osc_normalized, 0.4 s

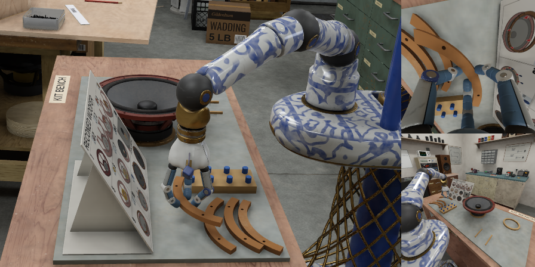R 509 444 73, 0 0 -100, 79 -61 0, 25, tips 0 -21 146, 20 11 147, -17 8 145. Base. Camera 660 1609 796, -13 -89 -43, -99 11 7

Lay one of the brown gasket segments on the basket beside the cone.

[-0.054, -0.404, 0.223, 0.001, 0.004, 0.597, 0.86, 0.000, 0.000, 0.000, 0.000, 0.000, 0.000, 0.000, 0.000, 0.000, 0.000, 0.000, 0.000]
